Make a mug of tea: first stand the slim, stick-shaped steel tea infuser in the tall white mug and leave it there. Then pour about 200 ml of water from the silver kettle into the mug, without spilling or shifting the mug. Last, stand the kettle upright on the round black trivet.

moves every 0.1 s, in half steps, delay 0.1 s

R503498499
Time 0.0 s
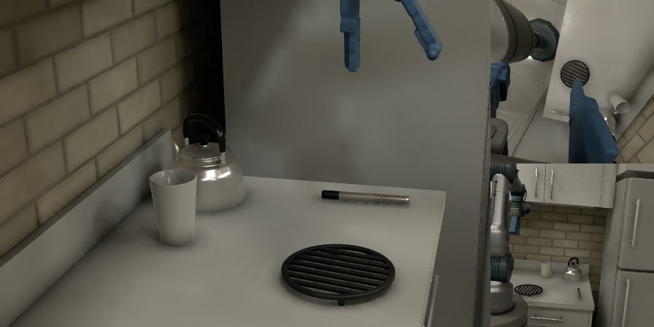C520 R536563520500600500404500529090e627482496

R504502500500502500500
R505510503500504500494
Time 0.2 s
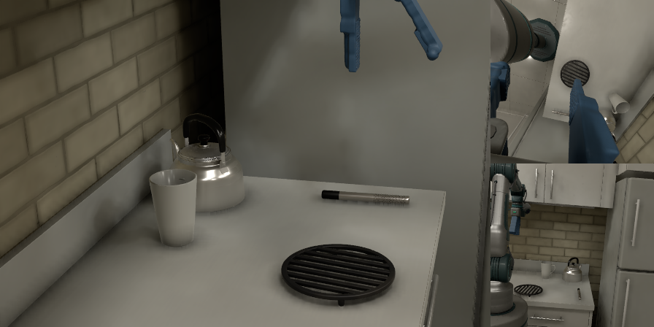C520 R536563520500600500404500529090e627482496

R509522509502508501500
R515536515502512501493
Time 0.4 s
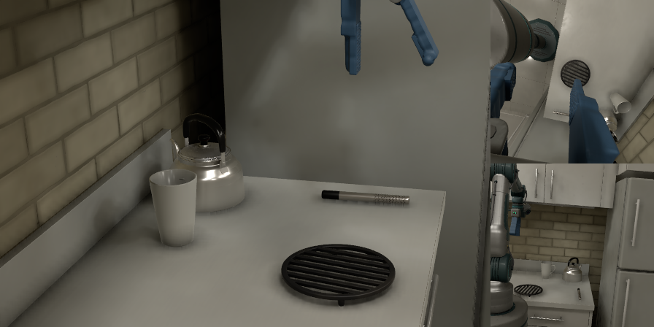C520 R536565521500600500405500531084e627482497

R520552522503516502500
R523566529503520502493
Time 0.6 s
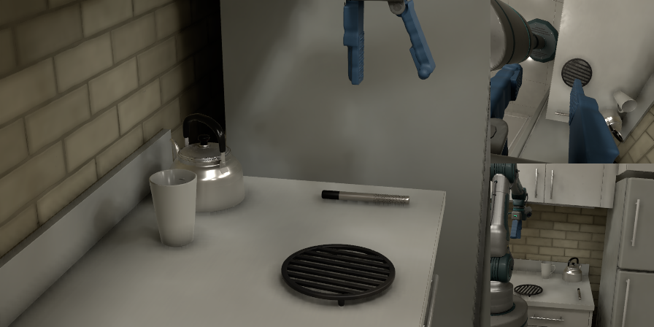C520 R538569523499600501407499536077e627482497

R525576537503524502500
R525582546503528502494
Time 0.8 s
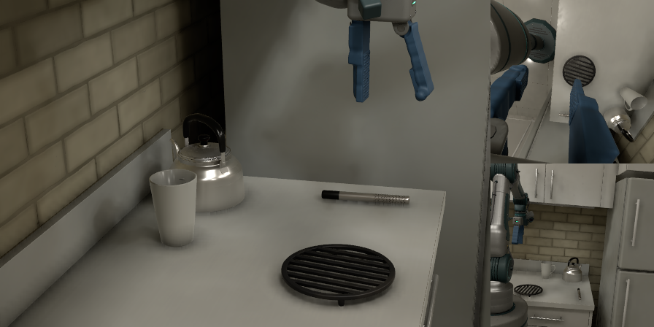C520 R540577526499600502410498543070e627482497

R522580556505530503500
R517574564505532503496
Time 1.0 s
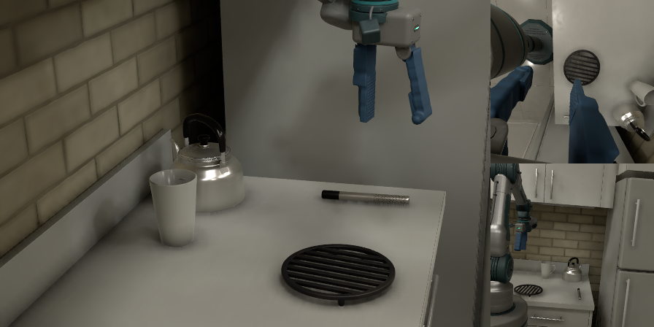C520 R542586531499600503415497552064e625482499

R511566575505534503500
R506560584505534503496
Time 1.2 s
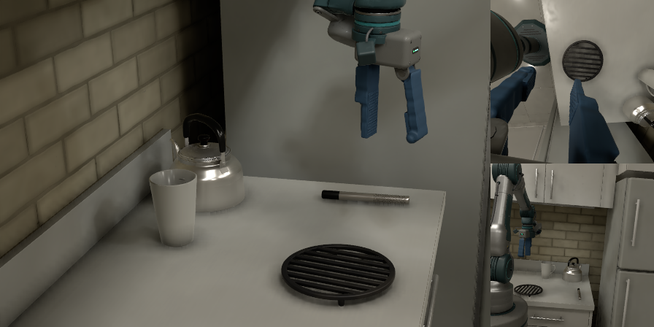C520 R544594539498600505422496562060e622483501

R501552590508534502500
R496548594508536502497
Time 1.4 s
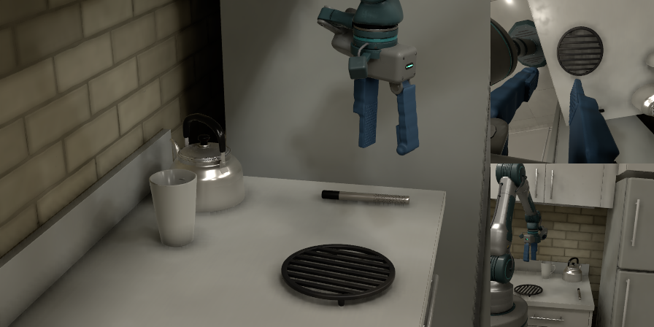C520 R544600548498600506430494571056e618485505

R494546597507538504500
R495546600507538504496
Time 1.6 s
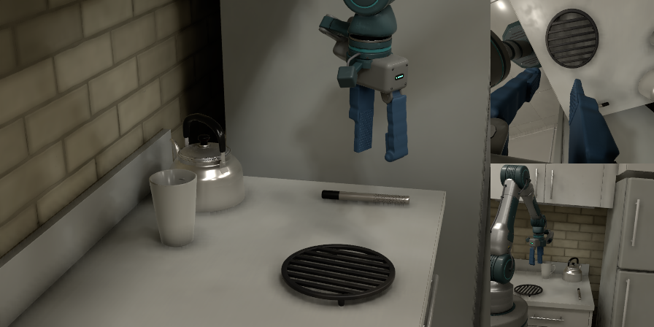C520 R544606558498600509440492580053e613487510

R496544598508536502500
R494544597508536502497
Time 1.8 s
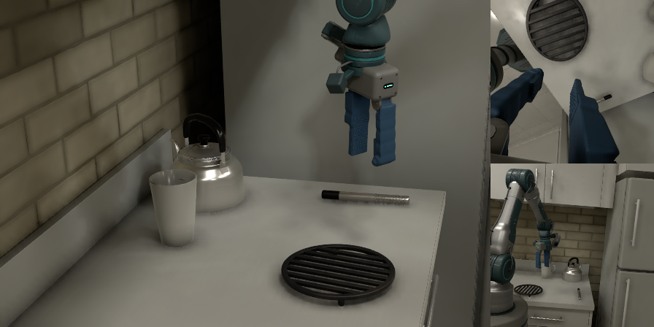C520 R543611569499599510452490587049e609490516

R491546598507536504500
R493546599507536504497
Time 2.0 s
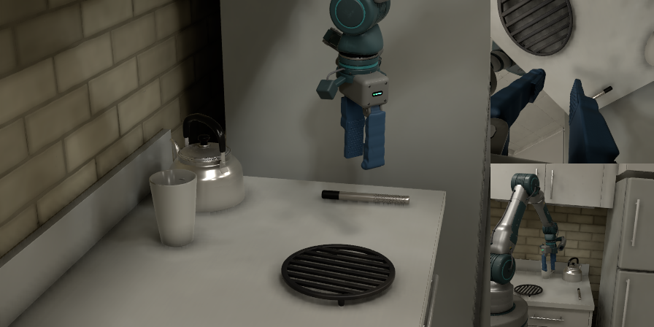C520 R542616579499599513464488593046e604494522

R493546599508538502500
R494544597508538502496
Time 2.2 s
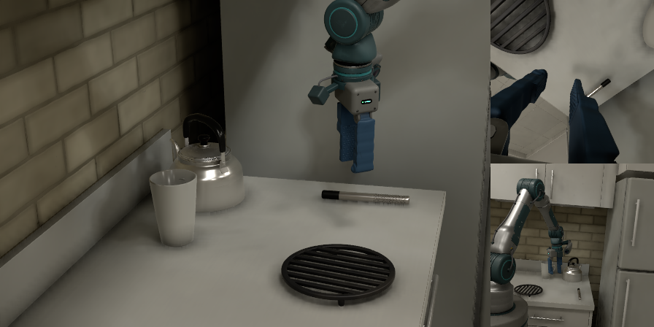C520 R542621590500599514476486596043e600498529

R494544597507536504500
R494544597507536504500
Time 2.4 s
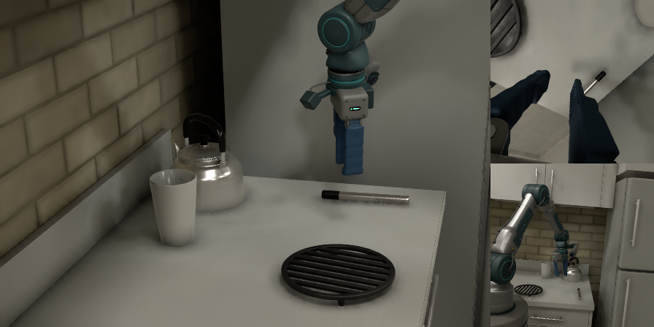C520 R541626600502599516490484598039e597504536

R493542595507536504500
R494540586508532502496
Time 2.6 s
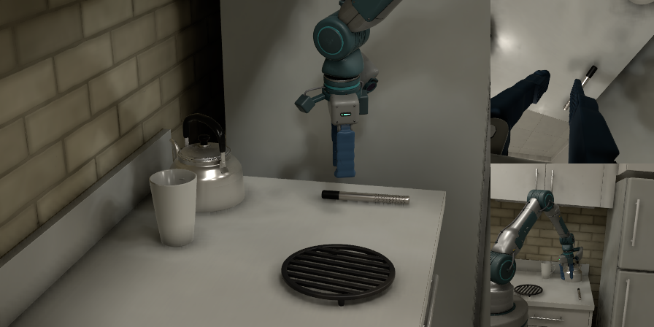C520 R541631610503599517503483598039e594510543

R496532573506526501500
R496524557505522503500
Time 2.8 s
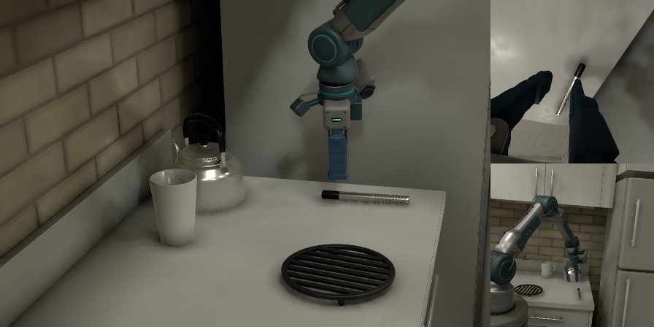C520 R540636619504598518514481597035e591516548

R497516542505516503500
R499510527503510502500
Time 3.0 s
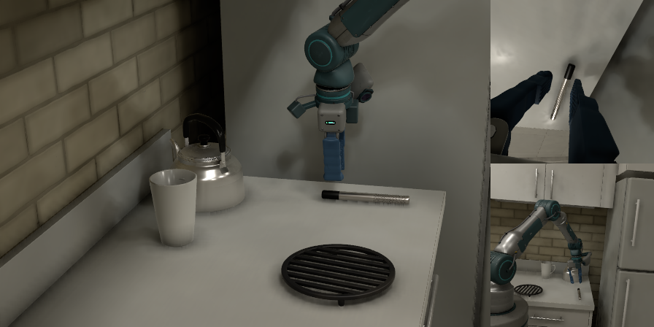C520 R540639625505598519522480596035e590521552

R498504515502506501500
hold
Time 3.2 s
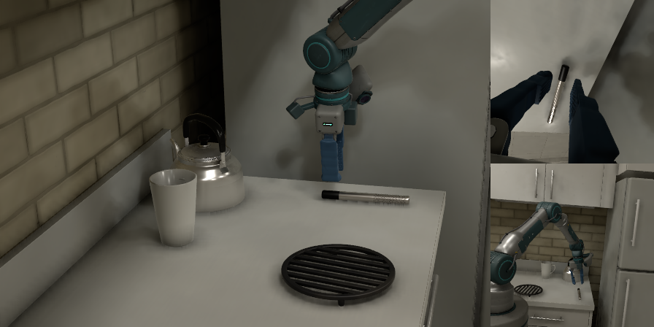C520 R540640628505598519525480595035e589524554

hold
hold
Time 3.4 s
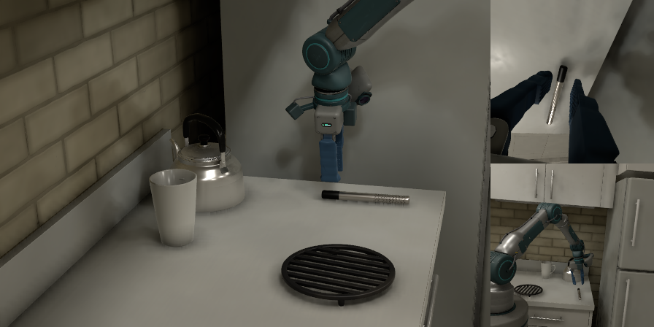C520 R539640628505598520526480595035e589525555

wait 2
R502496497
R503494495
hold
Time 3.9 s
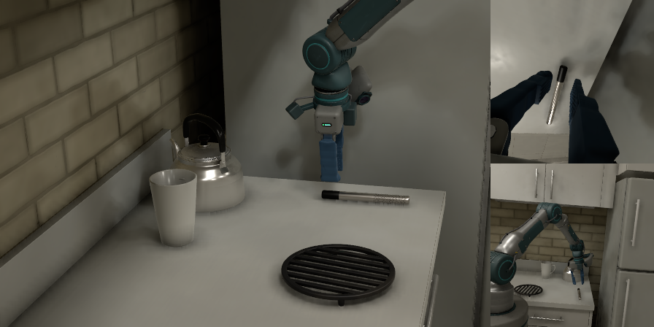C520 R539640628505598520525480595035e589525555

hold
R501496498
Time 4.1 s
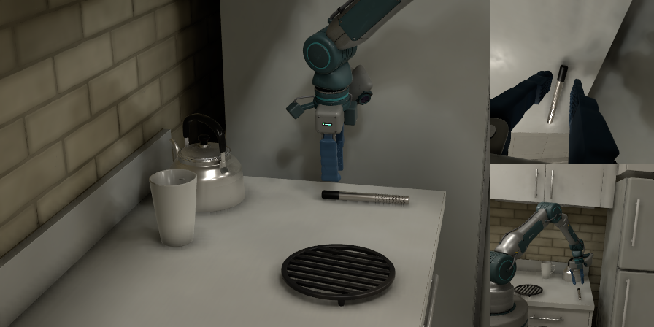C520 R540640628505598520525480595035e589524555

hold
R502500497
R501514494
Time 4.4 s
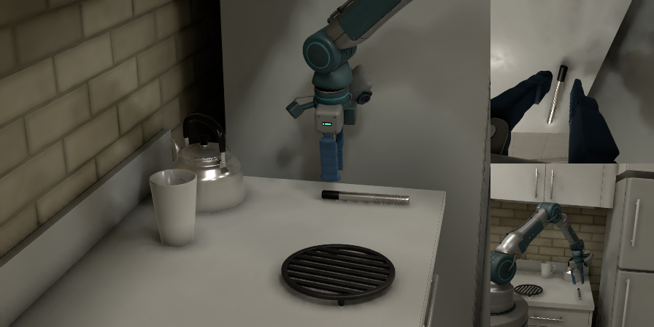C520 R539639628505598520525480595035e589524555

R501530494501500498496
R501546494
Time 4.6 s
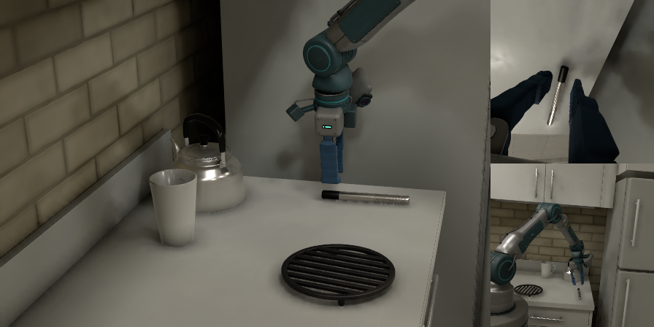C520 R539642628505598520525480595035e589525555

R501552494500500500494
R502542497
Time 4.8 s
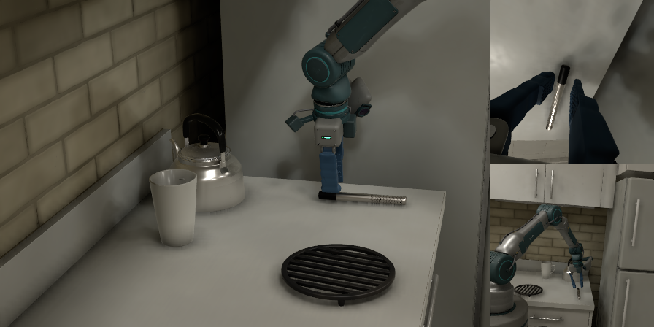C520 R539647627506598520525479594029e587528556

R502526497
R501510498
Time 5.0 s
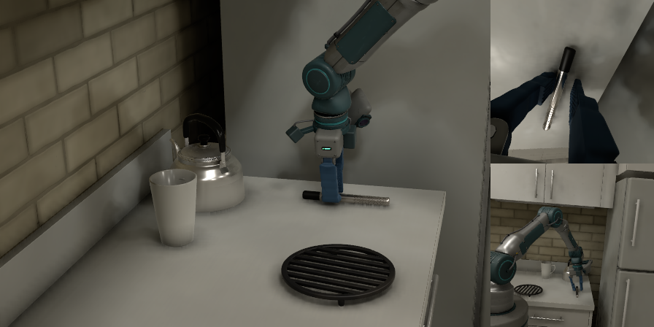C520 R539652627506598520525480595029e586530557

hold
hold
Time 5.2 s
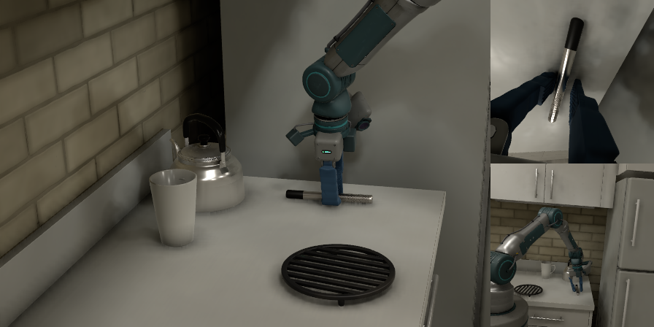C520 R539653627506598520525479595029e586531557

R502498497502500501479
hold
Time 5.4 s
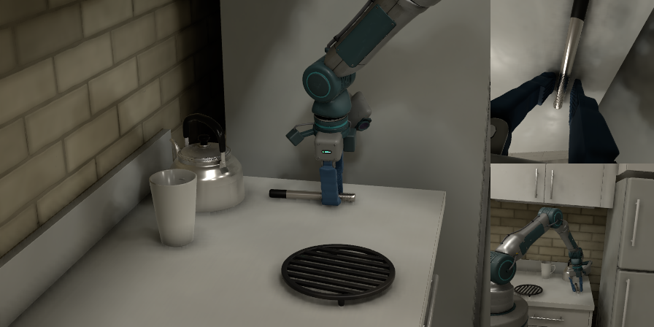C520 R539653627506598520525479595029e586531558

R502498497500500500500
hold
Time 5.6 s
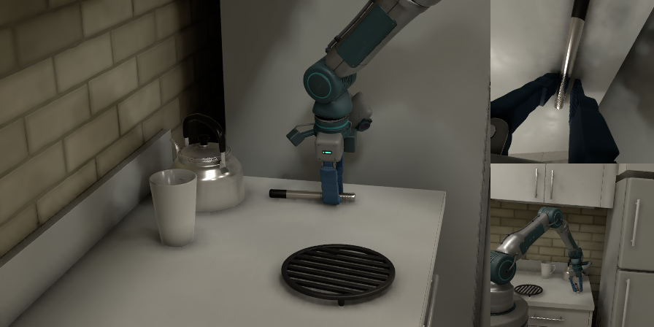C520 R539653627505598520526479594016e586531557

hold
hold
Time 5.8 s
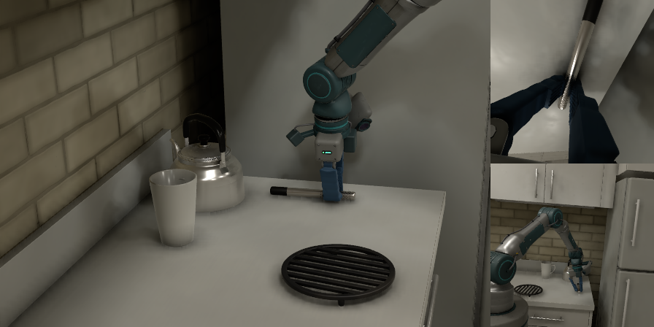C520 R539653627505598520525479594014e586531557

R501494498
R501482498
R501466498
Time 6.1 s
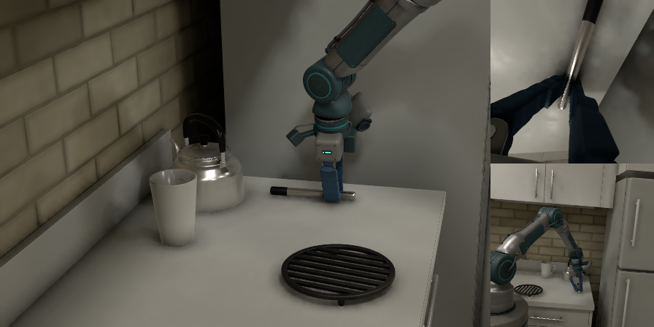C520 R539653627506598520525479594014e586531557

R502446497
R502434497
